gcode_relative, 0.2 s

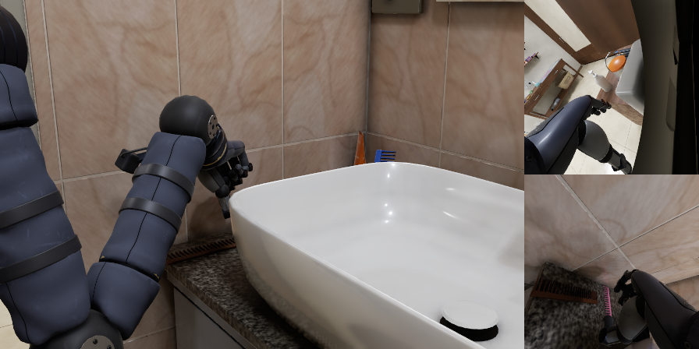R 423 -400 87, 31 -28 -91, 93 31 22, 29, tips 16 16 107, 16 77 108, 6 44 74, -10 41 66, -21 39 60. L 601 -106 309, 0 0 -100, -100 0 0, 96, tips 15 12 123, 21 -106 124, 4 -106 125, -13 -107 122, -28 -104 102. Camera -471 -658 402, 94 22 -28, 22 -98 -1

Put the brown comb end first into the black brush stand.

T1 G91 G1 X-15.0 Y22.7 Z-15.7 A-5.8 B1.6 C9.1 S28.7
